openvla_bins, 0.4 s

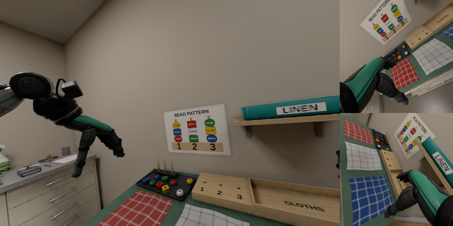R 364 122 166, 16 98 7, -26 -3 97, 96, tips 15 -12 123, 21 106 124, 4 106 125, -13 107 122, -28 104 102. L -185 132 312, 12 99 -1, -46 5 -89, 96, tips 15 12 123, 21 -106 124, 4 -106 125, -13 -107 122, -28 -104 102. Base. Head 29 -14. Camera 430, -13 -99 2

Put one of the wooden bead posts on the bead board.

128 128 128 128 128 128 255 128 128 128 128 128 128 128 128 128 128 128 128 128 128 128 128 128 128 128 128 128 255 128 128 128 128 128 128 128 128 128 128 128 128 128 128 128 154 199 95 128 128
